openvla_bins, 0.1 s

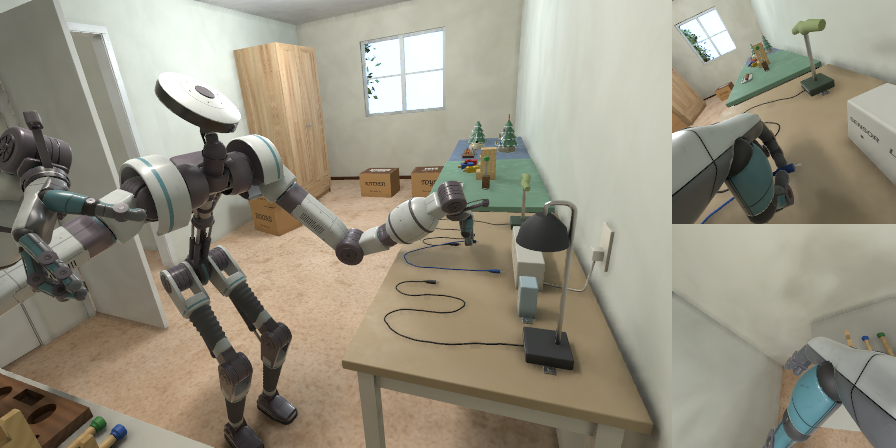R -354 35 538, 92 38 4, -27 72 -64, 119, tips 21 -14 152, 30 130 154, 6 130 155. L 496 71 1300, 27 92 29, -33 37 -87, 0, tips 24 -43 132, 28 -69 135, 9 -56 78. Base. Camera 609, -11 -93 -35

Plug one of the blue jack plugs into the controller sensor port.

128 128 128 128 128 128 255 128 128 128 128 128 128 128 128 128 133 128 126 128 126 127 0 128 128 128 128 128 128 128 128 128 128 128 128
